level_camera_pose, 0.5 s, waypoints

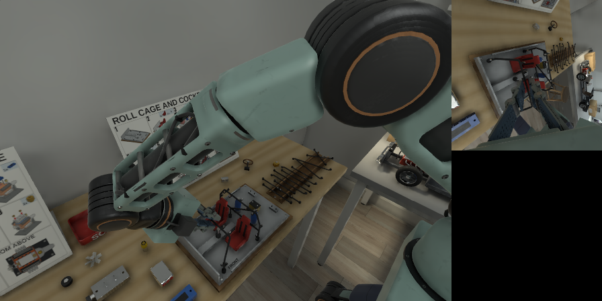R -19 477 367, 48 74 47, 52 -67 52, 13. Base. Camera 596, 2 59 81, 100 -4 0
R495619342548574547552433552013 B500500500

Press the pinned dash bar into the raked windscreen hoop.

R494616340547575547553433552013
